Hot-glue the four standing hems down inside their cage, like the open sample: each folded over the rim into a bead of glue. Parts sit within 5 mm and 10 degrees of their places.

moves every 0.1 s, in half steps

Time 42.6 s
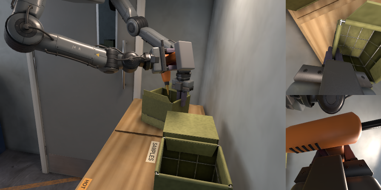C519 R543529456598492519485409540055e412510410 L552592488504600497423505564012e493502547

hold
hold
hold
L498500502
hold
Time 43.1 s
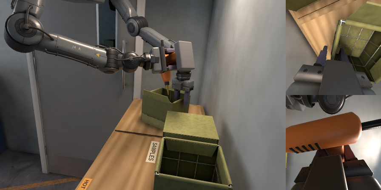C519 R543529456598492519485409540055e412510410 L552592487504600497423505564040e492502547

L500494500
L502482500
L500464500e481518511
L496444502e473524516
L485436511498500498500
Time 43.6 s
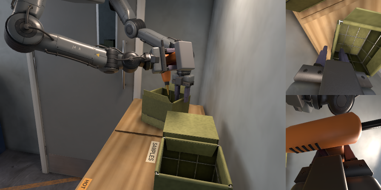C519 R543529456598492519485409540055e412510410 L552584488504600496423505564040e489506550

L472438526496500494500
R500500500 L451448543496500494500
L437458554496500494500
R502500506 L434470561
R503500520504500502500 L430482565
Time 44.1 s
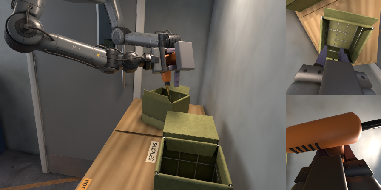C519 R543530457598492519485409540055e412510410 L539570500509599492424512564040e468518560

R509502544508502503500 L428492567
R513504569514504505500 L427498571502500504500
R516508587518504507500 L427502573504500506500
R518508595518504507500 L427502571504500506500
R518508595518504507500 L427502571504500506500
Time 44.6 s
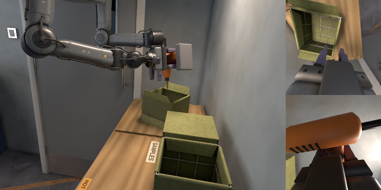C519 R547532476599494515490404527055e416518426 L519569519506600494423508564040e442522566

R519506597518504507500 L427500571504500506500
R519508597519504509500 L427500571504500504500
R516510595521504509500 L429500571504500504500
R516508593518504507500 L430502569504500506500
R516508591518502507500 L432502565504500506500
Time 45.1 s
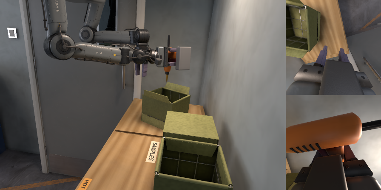C519 R552534500599498511497401510054e423523451 L501569537503600498423504564040e418518570

R515506575516502505500 L444500556
R509504551510502503500 L462500539502500502500
R506500528 L481500519
R503498510502500502500 L494500506
hold
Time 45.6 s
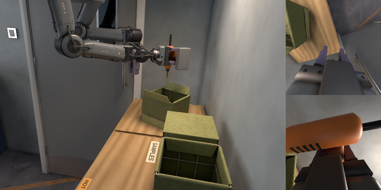C519 R555535515600500509500400500054e427522463 L490569548501600500423501564040e408514572

hold
hold
L500500500
hold
hold
L500502500
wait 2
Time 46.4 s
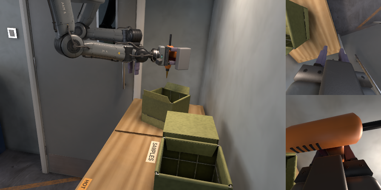C519 R554535515600500509500400500054e426522463 L489570548500600500423500564040e408514572

hold
R502506502 L500500500500496500500
R506516506 L500500500498488500500
R509528509 L500498500496480500500
R509536511 L500498498496472500500
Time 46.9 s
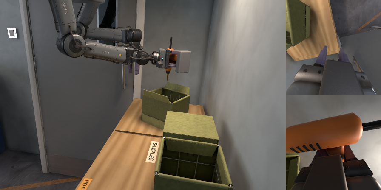C519 R556540516600500509500400500054e428522465 L489569548500600498416501555040e407514571

R507532510 L502500498496466500500
R507520508500500500490 L502500498494464498500
R508508501 L502500498494464498500
R510502495 L500500500494466500500
R517498485 L502500498494466500500
